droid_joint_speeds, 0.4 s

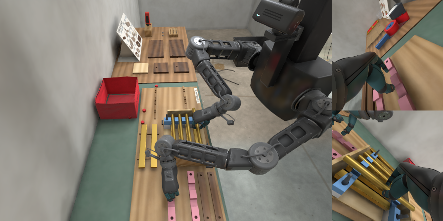R joints 103 11 -105 113 62 -101 113, 446 9 913, 5 -20 -98, 96 -25 10, 6, tips 15 32 124, 16 60 126, 6 44 63, -11 43 56. L joints 76 19 -77 53 41 -108 100, 668 261 846, -16 5 -99, -26 -97 0, 26, tips 15 -18 124, 15 -75 125, 6 -43 74, -10 -40 66. Torso joints 252. Base. Camera 780 605 1698, -19 -68 -70, -96 29 -1

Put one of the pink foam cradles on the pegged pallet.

[-0.13, -0.04, -0.12, -0.05, -0.14, 0.05, 0.09, 1.00, 0.000, 0.000, 0.000, 0.000, 0.000, 0.000, 0.000, 0.000, 0.000, 0.000, 0.000, 0.000, -0.08, -0.05, -0.02, -0.10, -0.05, 0.09, 0.02, 0.73, 0.000, 0.000, 0.000, 0.000, 0.000, 0.000, 0.000, 0.000, 0.000, 0.000, 0.000, 0.000, 0.000, 0.000, 0.000, 0.000]
